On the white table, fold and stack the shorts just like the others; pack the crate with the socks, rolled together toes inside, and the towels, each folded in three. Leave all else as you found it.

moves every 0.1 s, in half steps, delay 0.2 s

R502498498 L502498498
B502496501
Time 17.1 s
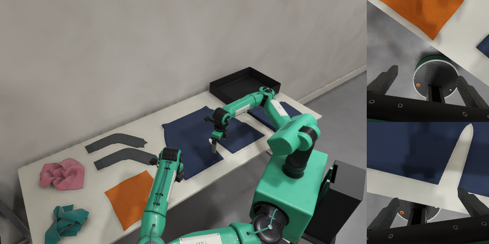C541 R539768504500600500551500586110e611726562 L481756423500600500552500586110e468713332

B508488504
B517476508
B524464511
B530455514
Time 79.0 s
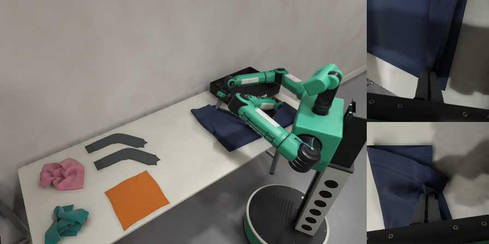C541 R547795625459587472563549560003e663746654 L611795556461588474576547545002e566707518

R498496496500500500505 L506498496500500500506
L504498496
hold
hold
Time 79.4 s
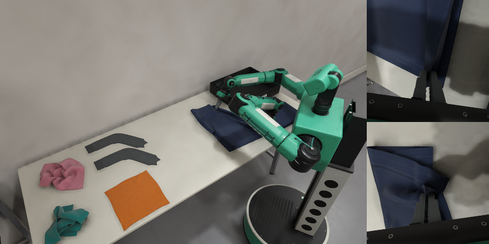C541 R547794625459587472563549560006e662746654 L612795555461588474576547545007e566707519

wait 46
R500498498500500500507 L500498498500500500506
L500496498
R502496498500500500507 L502496498500500500509
R502494498 L502496496
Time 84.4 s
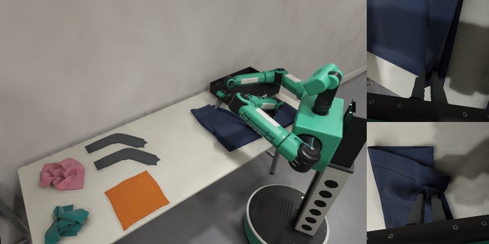C541 R547794625459587472563550560013e662746654 L612795556461588474576547545013e566707519

R502492498 L502494496
R502490500502500498500 L502492498502500498500
R506488502504500494500 L504490502504500496500
R510482505506500492500 L508486503504500494500
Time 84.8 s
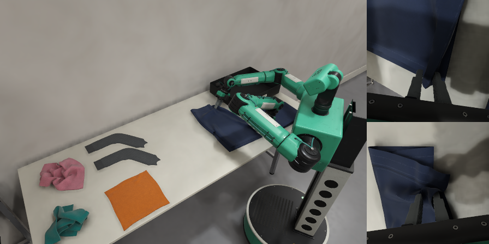C541 R547794625459587472563549560020e662746654 L612794555461588474576547545019e566707519

R514476507506500492500 L512482505504500494500
R516472507506500492500 L512478505504500494500
R514472507506500492503 L512476505504500494503e496488494
R510472507504500492500 L510476503504500494500
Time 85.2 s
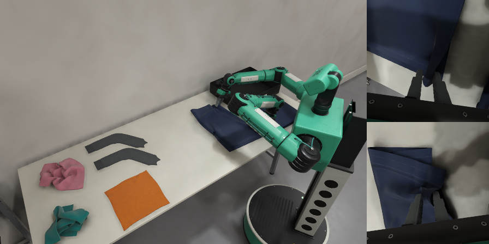C541 R549790626463590475566544562020e662744654 L614791557465591477578542546019e565706517

R508474504505502490500 L508476503504500492504
R506478504507506488500 L504476500505506490500
R502480504509510487504 L500476500507510486505
R500480506507514484500 L496476498509512485500
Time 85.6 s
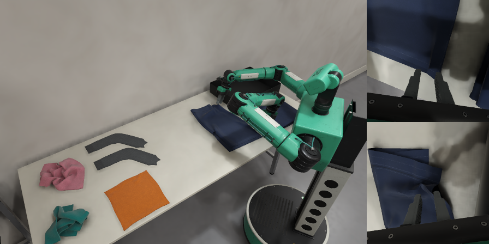C541 R551784628470593480570536562023e660740654 L615786558470593480581536546026e563704515

R498478506507514482500 L494474496509514485504
R497480508507514482500 L490472493507514484500
R495482510509514485504 L489472491507514484505
R495482512509514485500 L487470491507512484500
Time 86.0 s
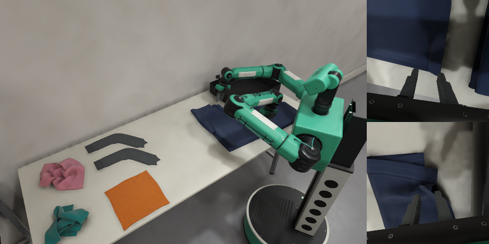C541 R551781630478597486578525557027e656737654 L614781558478597487588525541035e558704509

R493480512509514485503 L485468491507512484505
R491480513507514484500 L479468489507514484500
R489482513507514484500 L477468487509514485504
R487484511509514485500 L475466484509514485500
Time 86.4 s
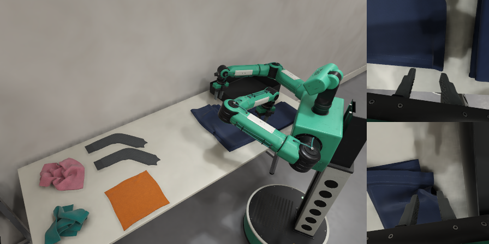C541 R549777633490599494587512549034e647732651 L611774556490599495594511532045e549705497

R487484509509512485500 L477466485507512484500
R492488505505508490500 L485478489
R498494502502504496503
L502498500500500500500
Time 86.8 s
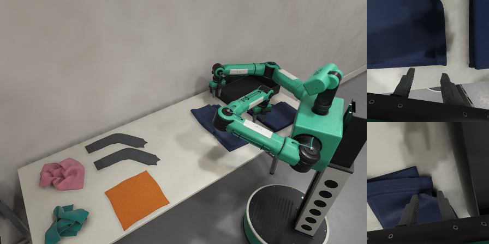C541 R546774636500600500591500541034e640729647 L606768554500600500597500525049e542706487

L502498498
hold
hold
hold
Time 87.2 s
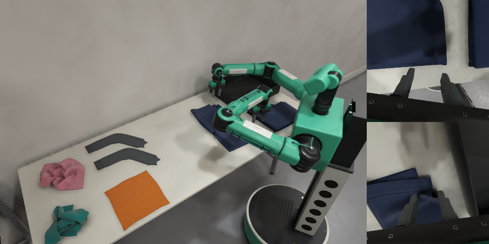C541 R547775636500600500591500541037e639729647 L606768554500600500597500525049e542707487

hold
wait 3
R498498496
hold
hold
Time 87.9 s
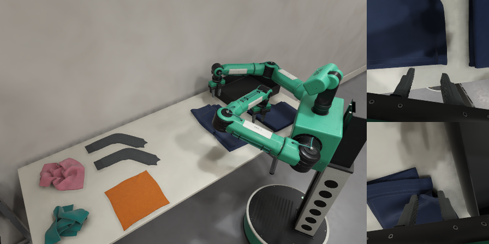C541 R546775636500600500591500541037e639729647 L606768554500600500597500525049e542707487

hold
R502512498500500500492
R502528498500500500485
R502536498e500510500
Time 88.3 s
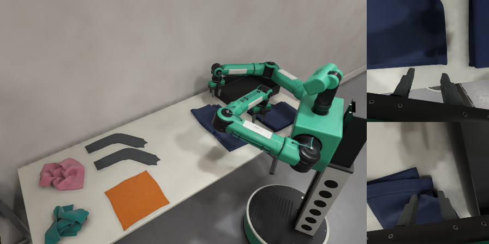C541 R546775636500600500591500541033e639730647 L606768554500600500597500525049e542707487

R502534496500500500493 Le500498498
R502532496
R502530496500500500494
R504532498
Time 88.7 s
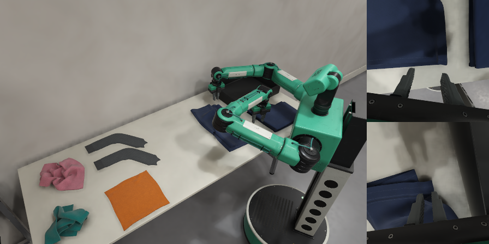C541 R546783636500600500591500541015e639731647 L606768554500600500597500525049e542706487

R502528498500500500492
R502526496
R502526496
R502524496
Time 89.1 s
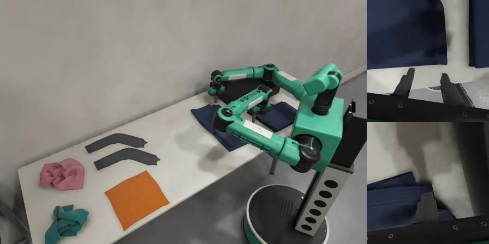C541 R546789636500600500591500541000e640734647 L606768554500600500597500525049e542706487

R500522496
R500520496
R502520496
R502518494
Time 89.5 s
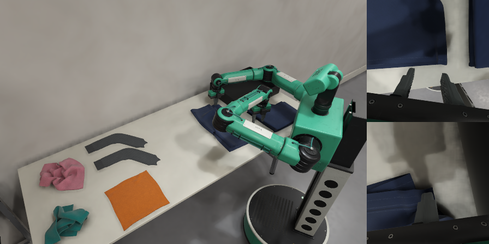C541 R546795635500600500591500541000e640737647 L606768554500600500597500525049e542706487

R502516494
hold
R502502496
hold
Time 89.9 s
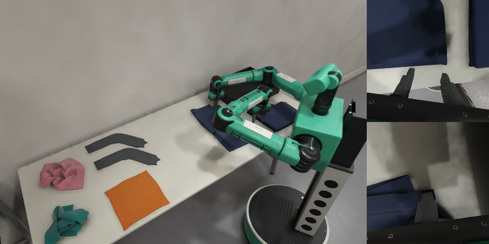C541 R546798635500600500591500541000e640738647 L606768554500600500597500525049e542706487

hold
R496504506
R487504513
R485504519
R485504519
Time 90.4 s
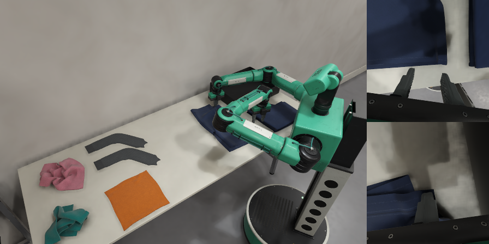C541 R546798636500600499591500541000e639738647 L606768554500600500597500525049e542706487

R485502517
R487502515
R489502513
R491502511
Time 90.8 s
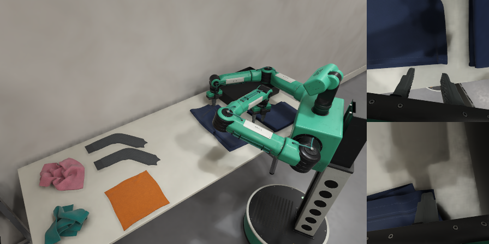C541 R543798639500600499591500541000e637738645 L606768554500600500597500525049e542706487

R491502509
R492502507
R494502506
R498502504
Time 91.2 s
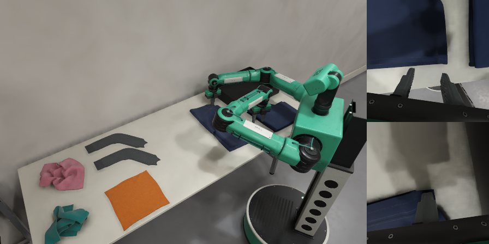C541 R540798642500600499591500541000e634738644 L606768554500600500597500525049e543706487

R500496502
R500490502
R500478500
R500468498
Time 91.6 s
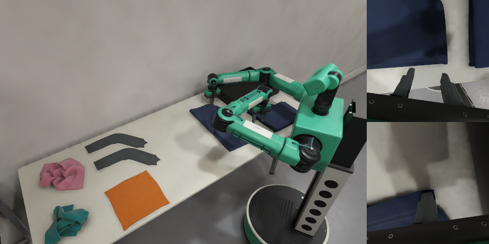C541 R540798643500600499591500541000e634738644 L606768554500600500597500525049e543706487

R500464498
R502466498502502500510
R502468496502512500509
R504470494500524500507
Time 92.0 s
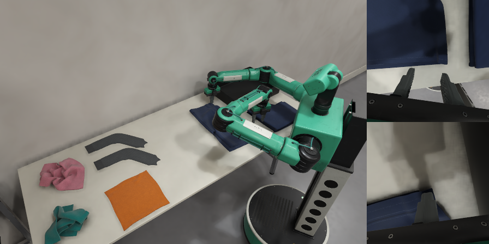C541 R540793643500600500591500541000e634736644 L606768554500600500597500525049e543706487

R509472489500532500500
R511472485500532500509
R513470481500532500500
R517470477500532500508
